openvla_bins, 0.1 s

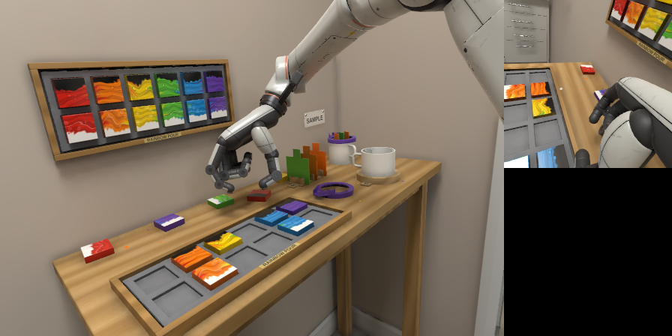R -10 49 646, 11 99 -10, -99 11 -4, 31, tips 23 30 158, 23 103 159, 9 61 105, -14 57 93, -31 56 85. Base. Camera 280, -10 -96 -26

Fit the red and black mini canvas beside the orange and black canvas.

132 123 145 132 142 132 58 128 128 128 128 128 128 128 128 128 128 128 128 128 128 128 128 128 128
